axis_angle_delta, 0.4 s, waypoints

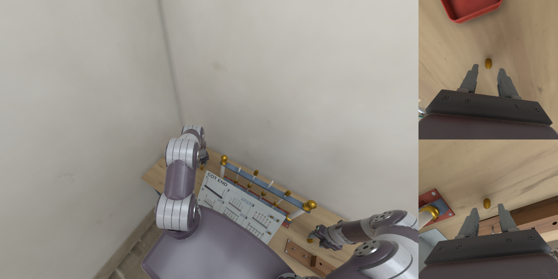R 390 -365 67, 0 0 -100, -20 -98 0, 44. L 434 385 68, 0 0 -100, 82 -57 0, 44. Base. Camera 9 43 969, 55 36 -76, 55 -84 0

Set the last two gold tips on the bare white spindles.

right position: 0.1 0.2 -5.2
left position: 0.1 0.1 -5.2
base: 0.0 0.0 0.0
